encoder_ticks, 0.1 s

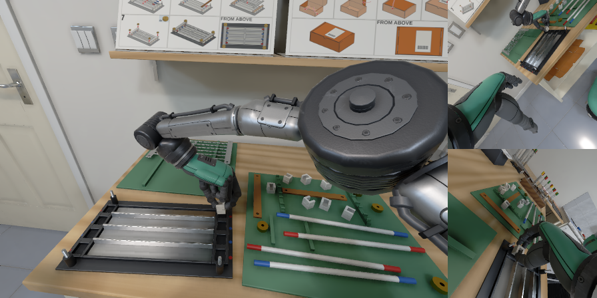R joints 127 -9 -127 58 114 -116 146, 539 -47 868, -17 -15 -97, -12 -98 17, 14, tips 15 31 124, 23 60 125, 7 59 125, -10 42 58, -21 41 53. L joints 111 125 -59 131 124 -83 -18, 305 387 1011, 0 1 -100, -86 50 1, 96, tips 15 12 123, 21 -106 124, 4 -106 125, -13 -107 122, -28 -104 102. Torso joints 137. Base. Head -6 14. Camera 217 -10 1197, 86 -10 -49, -10 -99 3
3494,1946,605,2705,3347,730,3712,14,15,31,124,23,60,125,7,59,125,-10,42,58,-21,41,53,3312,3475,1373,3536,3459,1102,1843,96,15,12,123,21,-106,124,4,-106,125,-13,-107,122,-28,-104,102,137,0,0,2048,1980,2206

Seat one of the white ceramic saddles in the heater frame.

3491,1943,603,2701,3347,732,3709,0,16,35,123,23,57,124,6,57,124,-10,42,59,-21,41,53,3312,3475,1372,3536,3459,1102,1843,96,15,12,123,21,-106,124,4,-106,125,-13,-107,122,-28,-104,102,137,0,0,2048,1980,2206
